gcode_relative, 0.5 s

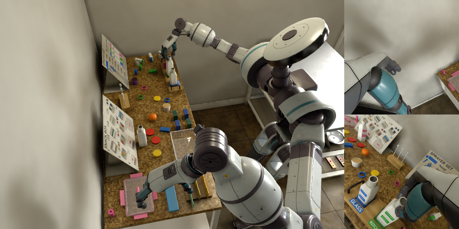R 400 -846 201, 2 5 -100, 95 32 4, 19, tips 21 36 153, 30 76 155, 6 75 155. L 664 446 633, 0 0 -100, -100 0 0, 119, tips 21 14 152, 30 -130 154, 6 -130 154. Base. Camera 707 831 1398, -12 -67 -73, -98 21 -3

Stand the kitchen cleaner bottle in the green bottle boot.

T1 G91 G1 X0.2 Y-0.1 Z-10.8 A0.0 B0.0 C0.0 S4.1
T1 M100 (middle) -0.3 -1.2 -1.2
